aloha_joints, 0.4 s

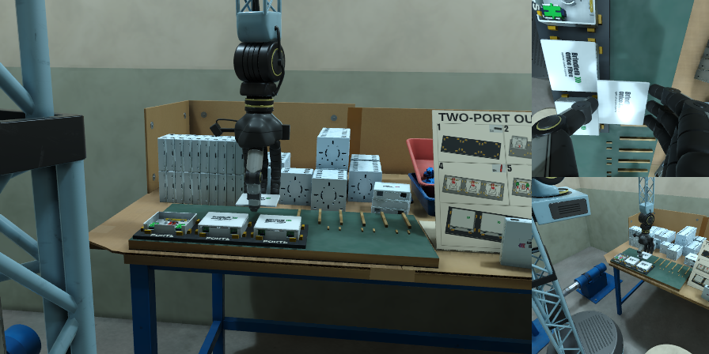R joints -7 70 0 106 6 3 -21, 617 66 83, 1 1 -100, 93 36 1, 82, tips 0 -50 176, 30 55 178, 0 55 178, -30 55 178. Torso joints 799. Base. Camera -257 -421 339, 86 46 -21, 47 -88 1
[-0.115, 1.225, 0.000, 1.849, 0.109, 0.059, -0.359, 0.54, 0.000, -0.050, 0.176, 0.030, 0.055, 0.178, 0.000, 0.055, 0.178, -0.030, 0.055, 0.178, 0.799, 0.000, 0.000, 0.000]

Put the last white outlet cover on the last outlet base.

[-0.249, 1.214, 0.011, 1.979, 0.168, -0.049, -0.289, 0.44, 0.000, -0.045, 0.175, 0.030, 0.052, 0.178, 0.000, 0.052, 0.178, -0.030, 0.052, 0.178, 0.799, 0.000, 0.000, 0.000]
